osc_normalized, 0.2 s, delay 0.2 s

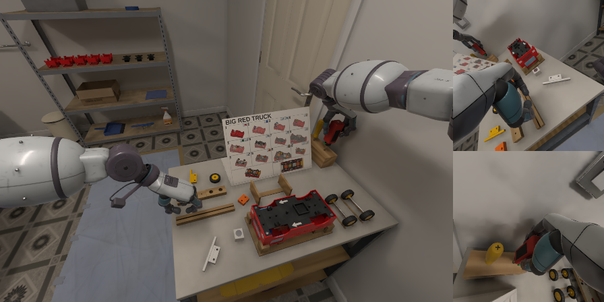R 894 -477 183, -1 -1 -100, -13 -99 1, 38, tips 21 26 153, 34 81 155, 9 89 155. L 517 151 116, 0 -1 -100, -12 99 -1, 4, tips 24 -41 134, 27 -76 136, 9 -54 93. Base. Camera 194 2 664, 75 2 -66, 2 -100 0

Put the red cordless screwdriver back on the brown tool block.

[0.000, 0.000, -0.008, 0.000, 0.000, 0.000, 0.61, 0.000, 0.000, 0.000, 0.000, 0.000, 0.000, 0.000, 0.000, 0.000, 0.000, 0.000, 0.000, 0.000, 0.000, 0.000, 0.94, 0.000, 0.000, 0.000, 0.000, 0.000, 0.000, 0.000, 0.000, 0.000, 0.000, 0.000, 0.000]
